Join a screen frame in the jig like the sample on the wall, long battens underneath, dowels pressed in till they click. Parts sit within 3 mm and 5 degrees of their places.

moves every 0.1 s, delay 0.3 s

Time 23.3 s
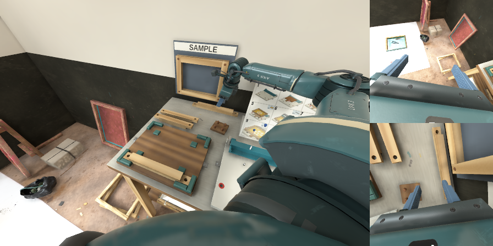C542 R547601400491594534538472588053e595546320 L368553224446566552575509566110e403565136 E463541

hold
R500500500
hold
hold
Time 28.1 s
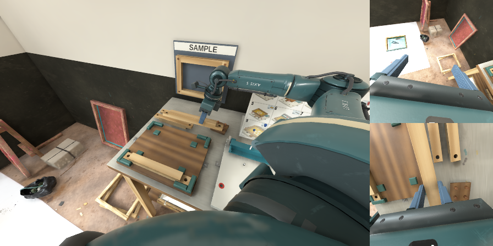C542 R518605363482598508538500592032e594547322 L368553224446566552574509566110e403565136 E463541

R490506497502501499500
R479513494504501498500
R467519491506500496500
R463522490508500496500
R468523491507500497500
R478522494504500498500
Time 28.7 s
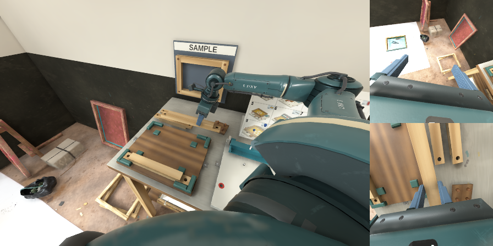C542 R514607362484598510539497592032e591548324 L368553224446566552574509566110e402565136 E463541

R489519497502500499500
R497516499
R499510500
R498505501
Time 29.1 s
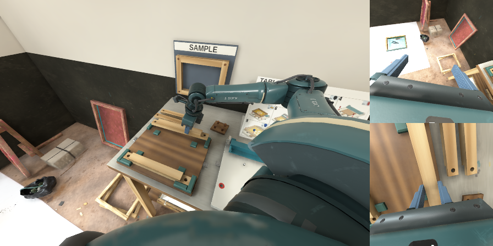C542 R502617359489597519539486591032e580552331 L368553224446566552574509566110e403565136 E463541

R498503501
R499503501500500501500
R500504500
R500505500501500502500
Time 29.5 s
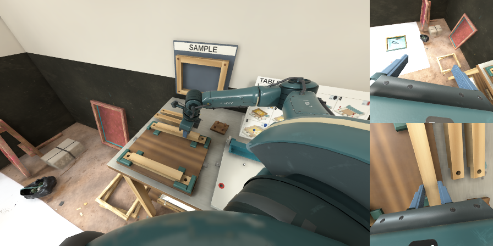C542 R500622359489597520539486591032e578554332 L368553224446566552575509566110e402565136 E463541

R501506500
R500505500
R500504500
hold
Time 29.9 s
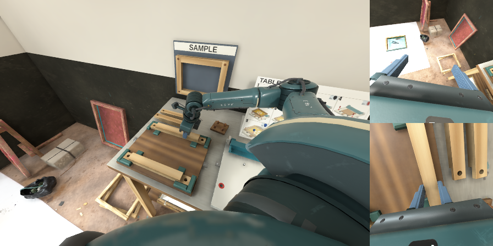C542 R500624359488597520539486591032e579554332 L368553224446566552575509566110e403565136 E463541

hold
R500504500500500500518
hold
R500504500
hold
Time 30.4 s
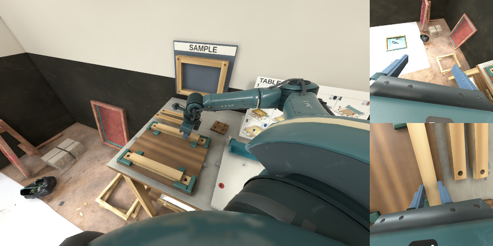C542 R500624359487597521539486591032e579555332 L368553224446566552574509566110e403565137 E463541

hold
hold
hold
hold
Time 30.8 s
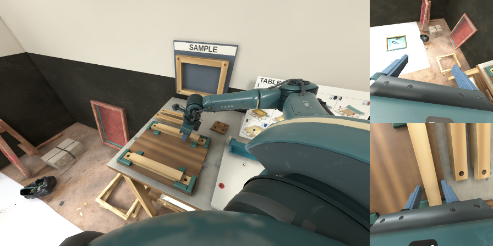C542 R500625359487597521539486591050e579555332 L368553224446566552575509566110e403565136 E463541

R501487500500500500492
R501472501
R501458505500500501500
R502453512499500502500
R504460528499500505500
R506474543498500507500
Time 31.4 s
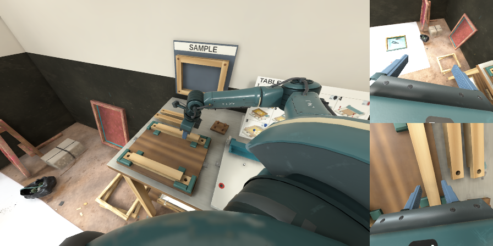C542 R501620359487597521539486591050e580553331 L368553224446566552574509566110e403565136 E463541

R507486552497499508500e498494502
R507491554498499509500
R507494551499500509500
R506496543498500507500
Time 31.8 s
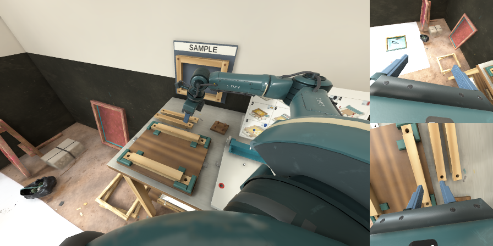C542 R502604370481596519540490591042e582550330 L368553224446566552575509566110e403565137 E463541

R504497531499500505500
R502498520500500503500
R502499510
hold
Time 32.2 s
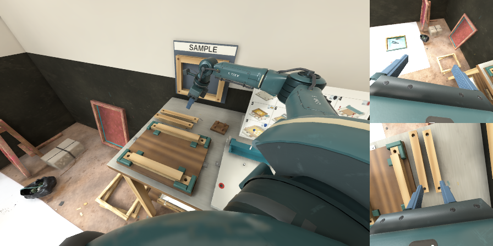C542 R505601391469594515540499592042e578549333 L368553224446566552575509566110e402565137 E463541

R500501500500500500500
hold
R500500500
hold
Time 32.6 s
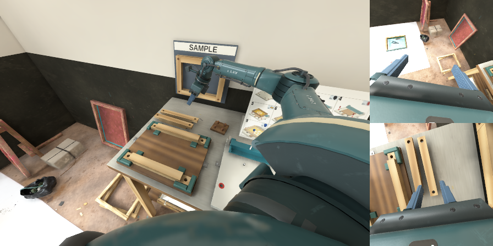C542 R505600396466593515540500592042e576550334 L368553224446566552574509566110e403565136 E463541

hold
R492507502
R483516505
R474525507500499500500
R469530509
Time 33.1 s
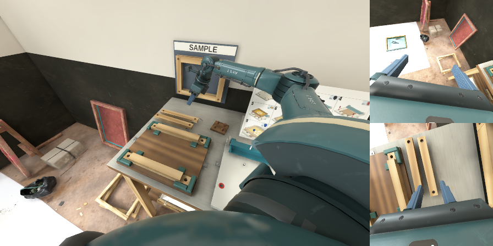C542 R505601396466593515540500592042e576550334 L368553224446566552574509566110e403565137 E463541

R471532509
R477532507
R488528504
R496525501501499500500
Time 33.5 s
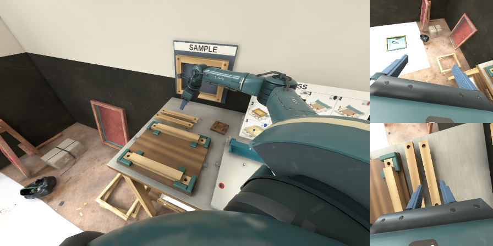C542 R494612399466593514539500592042e567553337 L368553224446566552574509566110e403565136 E463541

R500521500
R500518500500500500500
R500515500
R500512500
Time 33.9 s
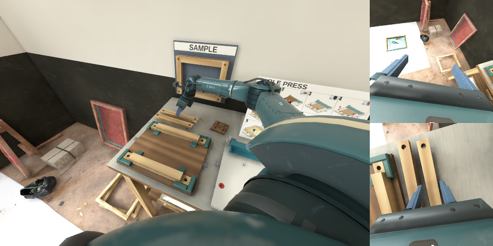C542 R490623400466593514538500592042e559558339 L368553224446566552575509566110e403565137 E463541

R500507500
hold
hold
hold
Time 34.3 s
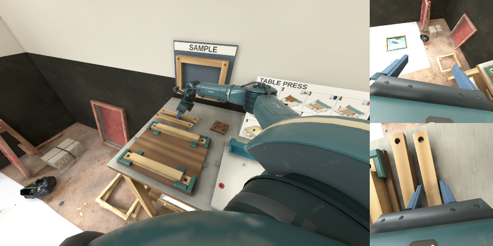C542 R489629400466593514538500592042e558561339 L368553224446566552575509566110e403565136 E463541

R500500500500500500460
R500500500500500500460
R500500500500500500460
R500500500500500500467
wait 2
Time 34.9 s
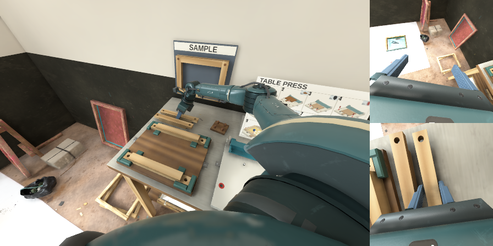C542 R489630400466593514538500592033e558561339 L368553224446566552574509566110e403565136 E463541

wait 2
R500486500
R500471500
R499455498
R497449493500502500500
R491453481500506500500
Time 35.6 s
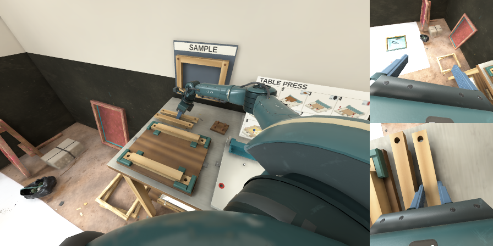C542 R489628400466593514538500592031e558561339 L368553224446566552574509566110e403565136 E463541

R484466467500509500500
R478481456499512500500e509489498
R475491451499513500500e502492500
R474496449499514500500e498495501
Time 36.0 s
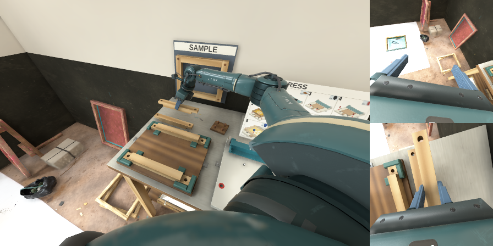C542 R488608397467593516542500591031e562553339 L368553224446566552574509566110e402565136 E463541

R474497448499515501500
R474496449499516501500
R475496449499517500500
R475496450500518500500
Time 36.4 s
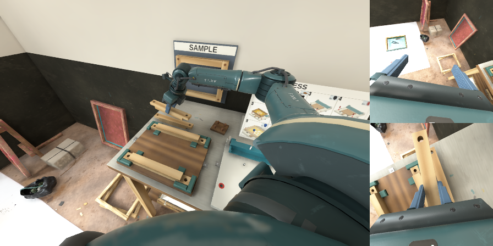C542 R479603380470593521556499583031e564550339 L368553224446566552574509566110e403565136 E463541

R474496450500519500500
R475496453499520500500e456498505
R476495455499521501500e454496503
R478495457500521501500
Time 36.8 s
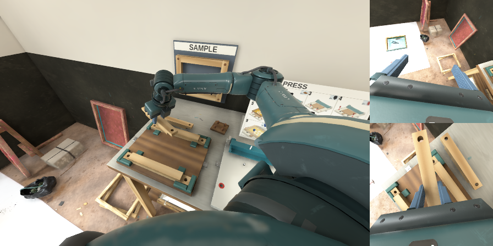C542 R467601355476593529576499565031e555550341 L368553224446566552574509566110e402565137 E463541

R480496461500520500500
R481495465499519500500
R484496471499516501500
R489497479500512501500
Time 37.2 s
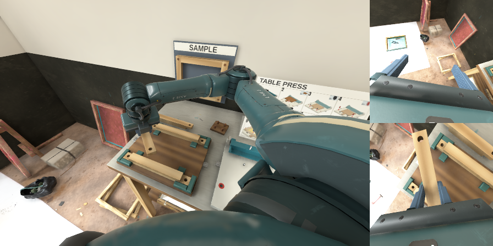C542 R457599336485593534592500540031e536549342 L368554224446566552574509566110e403565136 E463541

R494498487500508500500
R497499494
hold
hold
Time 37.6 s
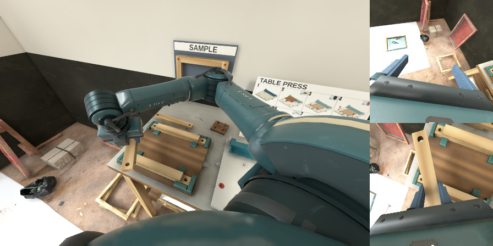C542 R451597324493593537598500517031e520549339 L368553224446566552574509566110e403565137 E463541

hold
B501503495
B504508487
B508514478
B511519469
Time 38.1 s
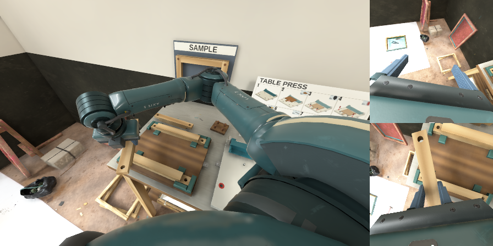C542 R450597322495593537599500514031e518549339 L368553224446566552574509566110e403565136 E463541

B514524461
B516528454
B518531449
B519534445
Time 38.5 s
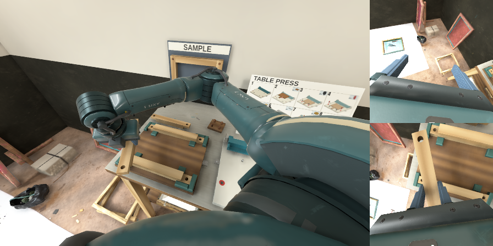C542 R450597322495593537599500514031e518549339 L368553224446566552574509566110e405565135 E463541

B520535443
B521536441
B521535441
B521535443
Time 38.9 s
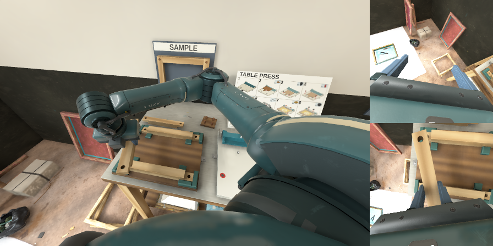C542 R450597322495593537599500514031e518549340 L368553224446566552574509566110e406565135 E463541

B519533446
B517530452
B515525458
B512520466
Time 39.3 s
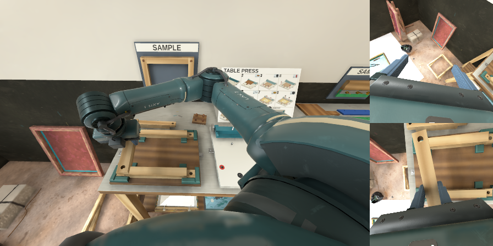C542 R450597322495593537599500514031e518549339 L368553224446566552574509566110e406565135 E463541

B509516473
B506511483
B503505492
hold
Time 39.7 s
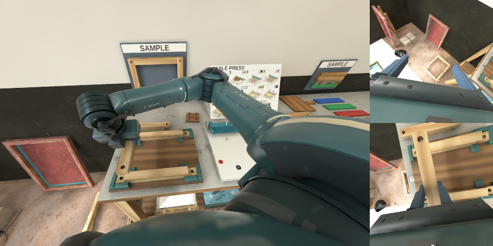C542 R450597322495593537599500514031e518549339 L368554224446566552575509566110e404565136 E463541

hold
hold
hold
hold
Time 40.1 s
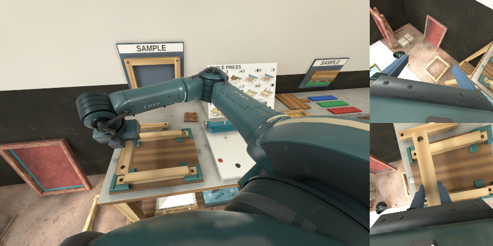C542 R450597322495593537599500514031e518549339 L368554224446566552575509566110e403565136 E463541

hold
R499510499
R498520498
R498521498
